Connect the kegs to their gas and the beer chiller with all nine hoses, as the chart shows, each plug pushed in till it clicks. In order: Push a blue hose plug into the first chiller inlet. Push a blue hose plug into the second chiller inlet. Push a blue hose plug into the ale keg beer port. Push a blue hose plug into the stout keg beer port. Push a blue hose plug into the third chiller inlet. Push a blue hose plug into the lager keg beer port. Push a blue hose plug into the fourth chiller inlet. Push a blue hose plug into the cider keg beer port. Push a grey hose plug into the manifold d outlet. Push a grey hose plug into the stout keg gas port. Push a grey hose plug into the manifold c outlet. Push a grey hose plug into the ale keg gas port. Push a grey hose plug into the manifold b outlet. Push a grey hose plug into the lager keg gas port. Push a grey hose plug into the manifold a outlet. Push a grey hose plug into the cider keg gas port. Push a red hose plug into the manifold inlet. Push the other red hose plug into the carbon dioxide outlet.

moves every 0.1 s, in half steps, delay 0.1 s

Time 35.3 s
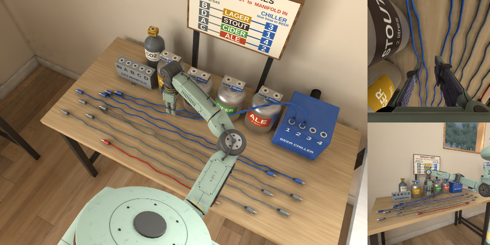C559 R489775433500600500464500407028e544731362

B500530500
B500533500
B500536500
B499539500
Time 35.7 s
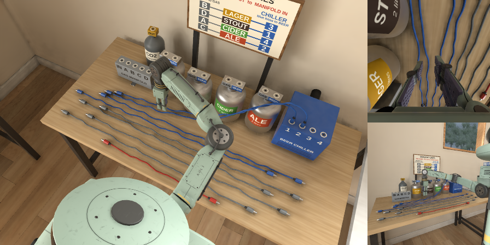C559 R478775438500600500464500407028e534731367

B499542500
B499544499
B499544499
B499545500
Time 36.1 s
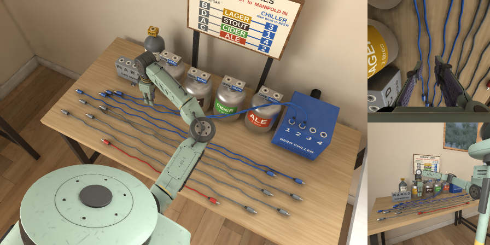C559 R460775447500600500464500407028e514731377

B500545500
B500545500
B499545500
B499543500
